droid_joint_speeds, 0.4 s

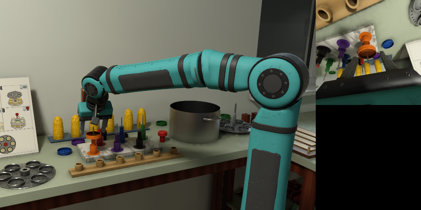R joints -28 -7 109 -22 55 46, 632 224 110, 49 -8 -87, 16 99 0, 66. Camera -492 639 505, 83 -50 -24, -51 -86 3

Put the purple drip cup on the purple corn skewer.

[0.15, 0.35, -0.40, 0.02, 0.05, -0.02, 0.37]
